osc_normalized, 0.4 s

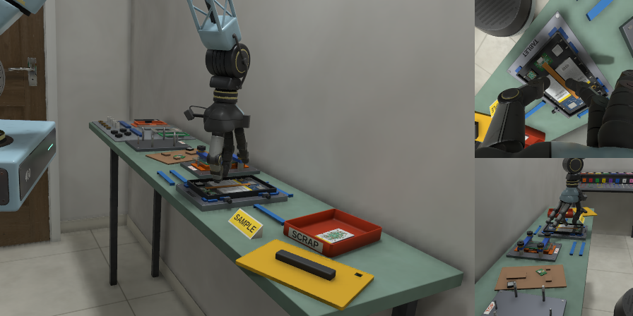R 559 237 69, 0 0 -100, 51 86 0, 28, tips 0 -19 176, 30 122 160, 0 32 178, -30 123 159. Camera 334 -782 360, 25 94 -23, 97 -23 8

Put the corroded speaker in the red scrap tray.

[-0.051, -0.088, -0.003, 0.000, -0.012, 0.438, 0.87, 0.000, 0.010, -0.004, 0.000, 0.000, 0.000, 0.000, -0.083, 0.000, 0.000, 0.000, 0.000]
